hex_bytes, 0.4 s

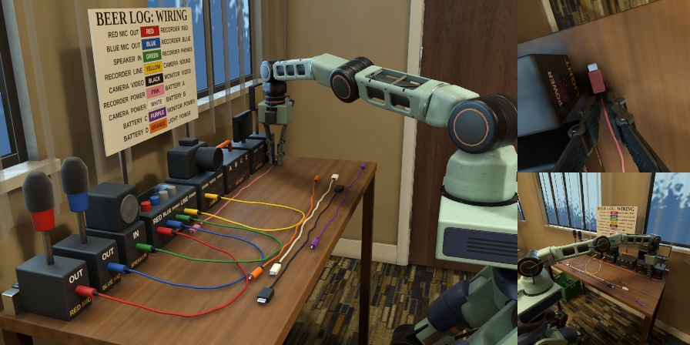R 41 458 1594, -1 100 6, 93 3 -36, 14. Base. Camera 480, -1 30 95, 100 3 0

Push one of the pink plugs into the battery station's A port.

7FD80380C800800800FFF800800800
